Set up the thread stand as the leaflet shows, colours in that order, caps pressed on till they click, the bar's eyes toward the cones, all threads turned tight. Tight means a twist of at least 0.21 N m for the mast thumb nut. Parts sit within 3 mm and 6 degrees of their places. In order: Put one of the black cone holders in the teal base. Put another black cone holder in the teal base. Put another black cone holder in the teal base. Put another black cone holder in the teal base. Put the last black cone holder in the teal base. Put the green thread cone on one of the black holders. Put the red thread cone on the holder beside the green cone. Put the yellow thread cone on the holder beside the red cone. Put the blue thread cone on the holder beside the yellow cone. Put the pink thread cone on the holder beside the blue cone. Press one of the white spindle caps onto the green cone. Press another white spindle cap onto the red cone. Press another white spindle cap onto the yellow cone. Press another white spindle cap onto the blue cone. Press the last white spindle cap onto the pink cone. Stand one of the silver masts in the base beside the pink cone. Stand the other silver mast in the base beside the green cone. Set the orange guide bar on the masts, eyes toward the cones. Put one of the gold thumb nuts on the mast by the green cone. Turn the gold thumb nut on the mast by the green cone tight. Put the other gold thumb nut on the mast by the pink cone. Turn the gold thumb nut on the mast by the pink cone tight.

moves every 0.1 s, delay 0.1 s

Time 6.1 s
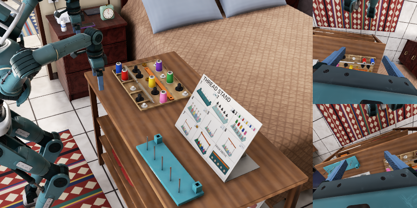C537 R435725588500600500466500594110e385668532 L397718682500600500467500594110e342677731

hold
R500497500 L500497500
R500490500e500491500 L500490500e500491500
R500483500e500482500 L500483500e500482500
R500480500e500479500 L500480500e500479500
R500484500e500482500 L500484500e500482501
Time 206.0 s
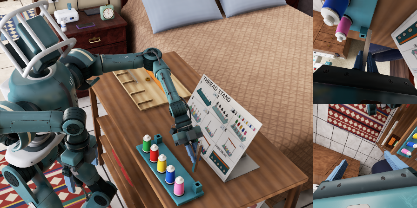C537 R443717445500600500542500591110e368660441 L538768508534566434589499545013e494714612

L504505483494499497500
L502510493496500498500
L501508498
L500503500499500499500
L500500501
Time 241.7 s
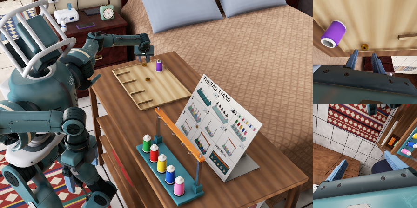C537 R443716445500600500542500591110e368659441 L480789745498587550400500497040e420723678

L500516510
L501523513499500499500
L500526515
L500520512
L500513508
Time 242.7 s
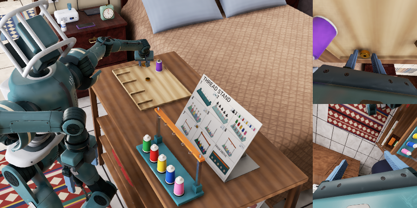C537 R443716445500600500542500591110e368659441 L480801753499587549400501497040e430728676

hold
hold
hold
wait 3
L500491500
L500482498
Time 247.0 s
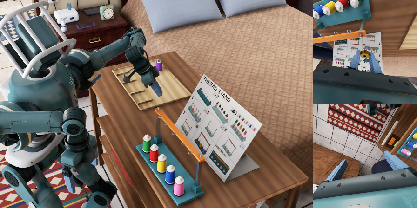C537 R443717445500600500542500591110e368660441 L501734578548588501498500600027e476704651

L500510494500504499500
L500507499500502499500
L500502500
hold
hold
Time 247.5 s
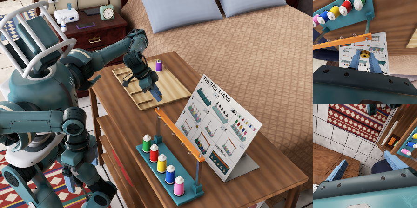C537 R443716445500600500542500591110e368660441 L501737576550587498503500600027e476705650

L500500500
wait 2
L500501500
L499503500
L499505500
L499506499
L499506499
L499505500
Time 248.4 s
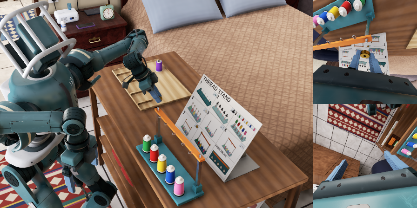C537 R443716445500600500542500591110e368660441 L501739576550587498503500600027e476706650

L499505500
L499505500
L498505500
L498505500
L499506500
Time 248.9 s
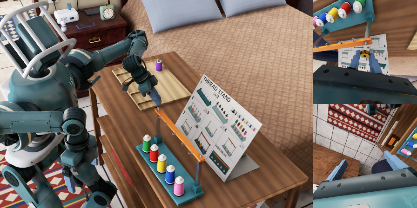C537 R443716445500600500542500591110e368660441 L500742575550587498503500600027e476707651

L500506500
L501505500
L500505500
L500505500
L500505500
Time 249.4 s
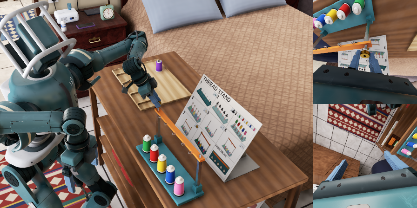C537 R443716445500600500542500591110e368660441 L500745575550587498503500600027e476708651

L500506500
L500506500
L500505500
L500505500
L500506500
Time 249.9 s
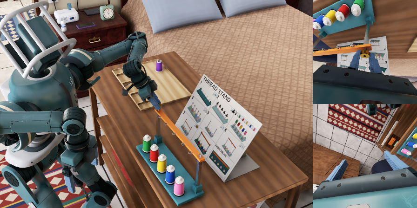C537 R443716445500600500542500591110e368660441 L500748575550587498503500600027e476709651

L500506500
L500500500
hold
hold
hold
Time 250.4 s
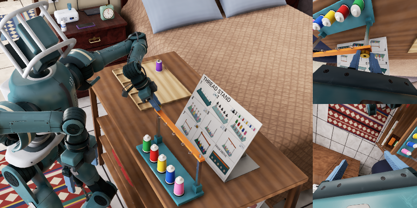C537 R443716445500600500542500591110e368660441 L500749575550587498503500600027e476710651

hold
hold
L500500500500500500511
hold
hold
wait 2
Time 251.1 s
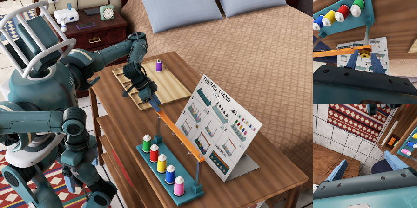C537 R443716445500600500542500591110e368660441 L500749575550587498503500600038e476710651

L500500500500500503500
L499501500500500507500
L499502500500500511500
L500502500500500514500
L500501500501500515500
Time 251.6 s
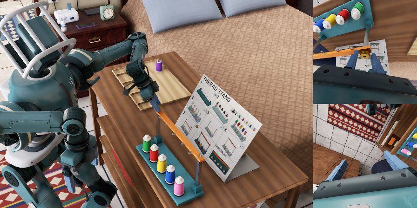C537 R443716445500600500542500591110e368660441 L500750575539592498503500600038e476709651

L499501500501501515500
L499501500500501515500
L499501500500500516500
L499501500501499514500
L499501500501500512500
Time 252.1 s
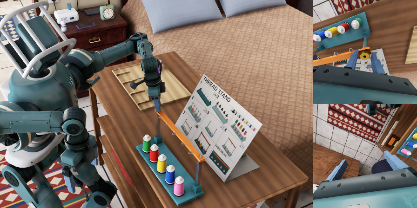C537 R443716445500600500542500591110e368660441 L500750575508600500503500600038e478709648

L499501500500489508500
L500500500499470503500
L500500500500457500500e499497502
L500500500500450500500
L500500500500447500500
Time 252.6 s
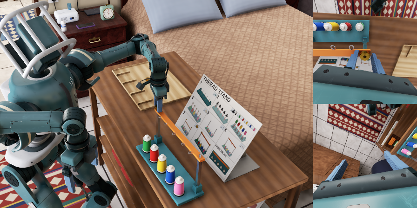C537 R443716445500600500542500591110e368660441 L499750575500600500456500590038e479709647

L501500500500446500500
L500500500500448499500
L500500500500453499500e499496501
L500500500500467500500
L500500500500486500500
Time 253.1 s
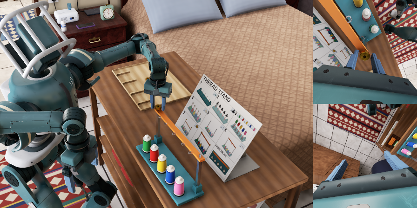C537 R443716445500600500542500591110e368660441 L500750575501600500401501514038e479708647

L500500500500497500500
L500500500500500500462
hold
hold
hold
